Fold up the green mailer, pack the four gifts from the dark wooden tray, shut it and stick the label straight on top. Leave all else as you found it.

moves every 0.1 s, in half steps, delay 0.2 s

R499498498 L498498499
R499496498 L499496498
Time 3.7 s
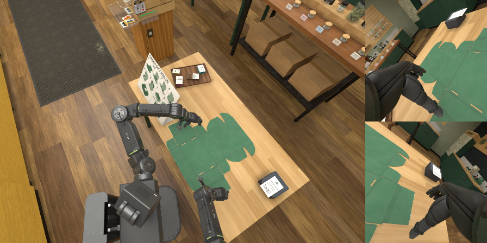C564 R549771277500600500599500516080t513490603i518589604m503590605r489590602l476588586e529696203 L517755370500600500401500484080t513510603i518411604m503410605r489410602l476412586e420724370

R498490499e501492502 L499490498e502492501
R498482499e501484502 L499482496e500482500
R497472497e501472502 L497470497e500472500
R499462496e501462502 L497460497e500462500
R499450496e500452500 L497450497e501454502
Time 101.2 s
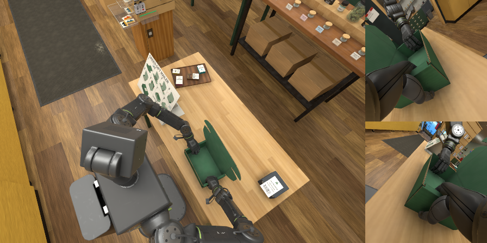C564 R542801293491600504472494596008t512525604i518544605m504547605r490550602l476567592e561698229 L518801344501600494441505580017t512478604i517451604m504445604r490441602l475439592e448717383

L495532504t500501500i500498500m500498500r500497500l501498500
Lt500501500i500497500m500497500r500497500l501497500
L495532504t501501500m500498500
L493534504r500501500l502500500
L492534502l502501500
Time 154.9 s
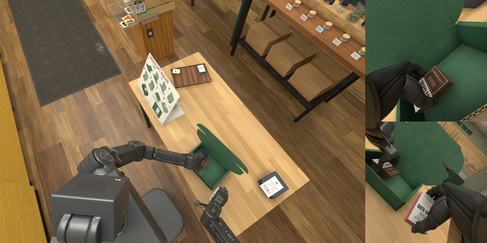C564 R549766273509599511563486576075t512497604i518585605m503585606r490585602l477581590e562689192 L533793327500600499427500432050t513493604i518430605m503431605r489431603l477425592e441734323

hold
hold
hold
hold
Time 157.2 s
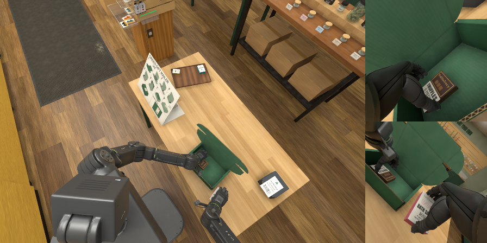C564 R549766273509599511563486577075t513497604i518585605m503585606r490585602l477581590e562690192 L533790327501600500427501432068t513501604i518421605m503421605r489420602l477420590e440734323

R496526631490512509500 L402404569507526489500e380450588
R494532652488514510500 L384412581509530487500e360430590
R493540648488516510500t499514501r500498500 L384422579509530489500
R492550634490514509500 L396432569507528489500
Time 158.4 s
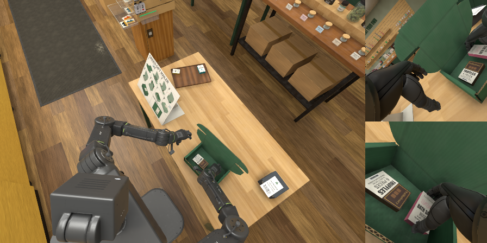C564 R548791311500600499573501568075t512497604i518585605m503585606r490585602l477581590e550707234 L505759347513599507413514454068t513501604i518421605m503420605r489420602l477420590e404713346

R501506496
R501502496
hold
hold
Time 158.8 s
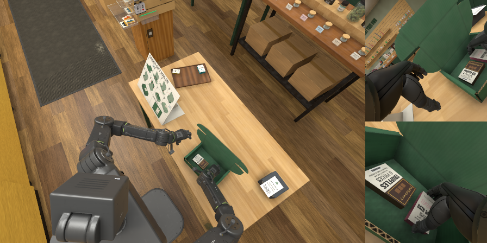C564 R548798311500600500573500568075t512497604i518585605m503585606r490585602l477581590e547710235 L504759347513599506413514454068t513501604i518421605m503420605r489420602l477420590e404713346

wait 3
R501498496 L501500496
R501498496500502500500
hold
Rt501514501r500497501
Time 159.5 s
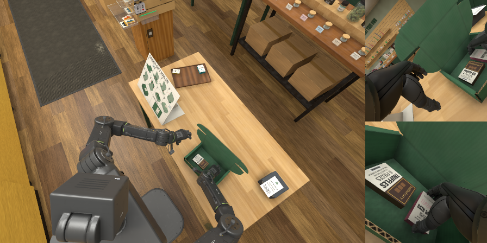C564 R548799311500600500573500568075t512497604i518585605m503585606r490585602l477581590e547710235 L504759347513599506413514454068t513501604i518421605m503420605r489420602l477420590e404713346

hold
hold
Rt500507501i500496501m500498500r500499500
Rt499500500i500500501m500501500r500500499
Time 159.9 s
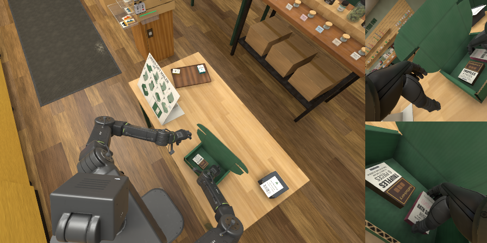C564 R548799310500600500573500568075t513497604i518585605m503585606r490585602l477581590e547710235 L505759347513599506413514454068t513501604i518421605m503420605r489420602l477420590e404713346

Rt499499500i500501500r500501500l500501500
Rt500499500i500501500m500502500r500502500l500502499
Rt500499500i500501499m500502500r500502500
Rt500498500i500502499m500503500r500503500l500503498
Rt500494499i500503499r500504500l500506497
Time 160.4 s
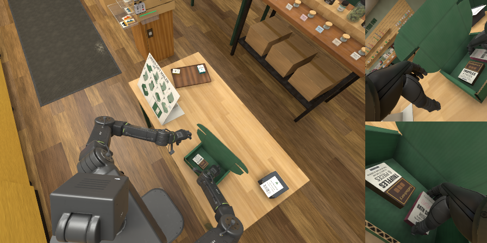C564 R548799310500600500573500568079t512494604i518587605m503586606r490586602l477581589e547710235 L505759347513599506413514454068t513501604i518421605m503420605r489420602l477420590e404713346

hold
Rt500497500i500504499r500501500l499506497
Ri500501499
hold
hold
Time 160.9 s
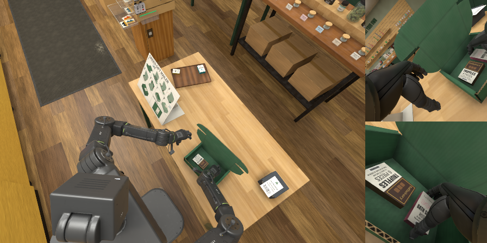C564 R548799310500600500573500568080t512488603i518589604m503589606r490590602l477587586e547710235 L505759347513599506413514454068t513501604i518421605m503420605r489420602l477420590e404713346

hold
hold
R499480496i500503499m500501500
R499444496i500504498
R499410496e542448485
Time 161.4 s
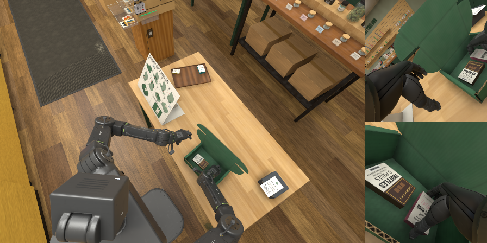C564 R548799310500600500573500568080t512489603i518587605m503589606r490590602l476588586e547710235 L505759347513599506413514454068t513501604i518421605m503420605r489420602l477420590e404713346

R501390496i500502499e547436482 L501498496
R501386481502498499500e550434470 L499496490
R500390458503496497500e550436450 L496492480
R499400427505492494500i500503499 L493488469500502500500
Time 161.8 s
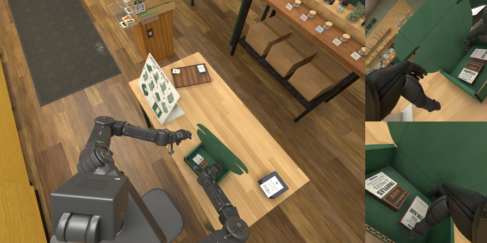C564 R548790310500600500574500568080t512489603i518588605m503590606r490590602l476588586e552704233 L505759347513599506413514454068t513501604i518421605m503420605r489420602l477420590e404714346

R499408398507490494500i500503499 L491484455
R498416377508488491500 L490484447
R497420367510488491500e531448361 L489482443500502500500
R498420363510486491500 L488482441
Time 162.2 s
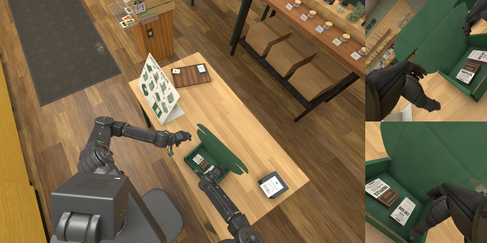C564 R548772302503600503571496570080t512489603i518588605m503590606r490590602l476588586e560695222 L504758343513599506412514454068t513501604i518421605m503420605r489420602l477420590e403714346

R496422363510486491500 L489482443500504500500
R496434384507488494500 L490484453
R496456424 L493490469
hold
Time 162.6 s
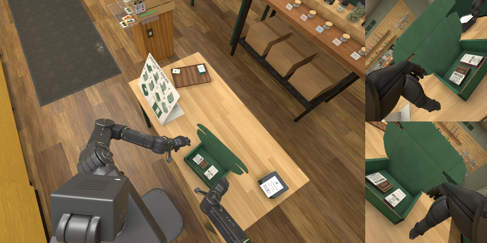C564 R548759281508599508565489575080t512489603i518588605m503590606r490590602l476588586e564687199 L502755334513599506412514455068t513501604i518421605m503420605r489420602l477420590e403716344

hold
R498498499500500500500
hold
hold
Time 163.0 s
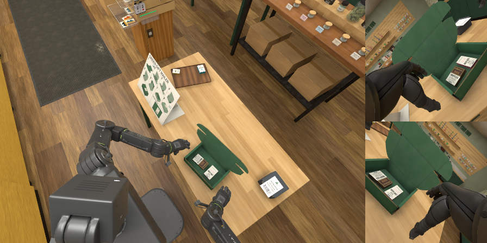C564 R548754272509599511563486576080t512489603i518588605m503590606r490590602l476588586e563683188 L502754330513599506411514456068t513501604i518421605m503420605r489420602l477420590e404717343

hold
hold
hold
B499501499
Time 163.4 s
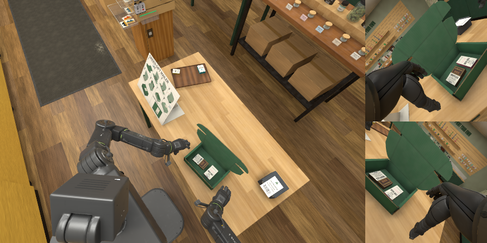C564 R548754272509599511563486576080t512489603i518588605m503590606r490590602l476588586e563683188 L502754331513599506411514456068t513501604i518421605m503420605r489420602l477420590e404717343

B498504498
L498498499 B496508496
B495511494
B493514492
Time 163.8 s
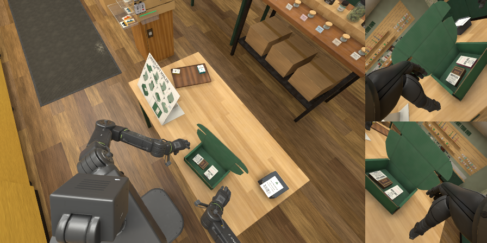C564 R548754272509599511563486576080t512489603i518588605m503590606r490590602l476588586e562683188 L502754331513599506411514456068t513501604i518421605m503420605r489420602l477420590e403717344

R496498499 B491518490
B489521488
B488524486
B487527485
